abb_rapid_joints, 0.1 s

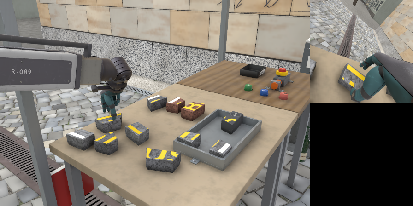R joints 11 75 57 38 -66 -83, 606 6 69, 0 0 -100, 52 85 0, 69, tips 15 6 122, 24 89 123, 6 90 123, -8 31 78, -18 32 70. Torso joints 705. Base. Camera -114 -649 533, 78 48 -41, 52 -85 -2
MoveAbsJ [10.7,75.2,57.5,38.2,-65.6,-82.5], vmax, fine, tool0;
g_MoveTo 68.5;
Set_thumb [15.1,5.7,122.0];
Set_index [23.8,88.9,122.9];
Set_middle [6.1,89.5,123.4];
Set_ring [-8.4,31.1,78.3];
Set_little [-18.1,32.1,70.3];
Set_torso [705.4];
Set_base [0.0,0.0,0.0];

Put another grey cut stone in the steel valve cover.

MoveAbsJ [10.7,73.3,61.6,38.6,-63.9,-83.6], vmax, fine, tool0;
g_MoveTo 64.5;
Set_thumb [15.1,9.2,122.0];
Set_index [23.8,87.4,123.0];
Set_middle [6.1,86.5,122.9];
Set_ring [-8.4,31.1,77.2];
Set_little [-17.6,32.7,70.4];
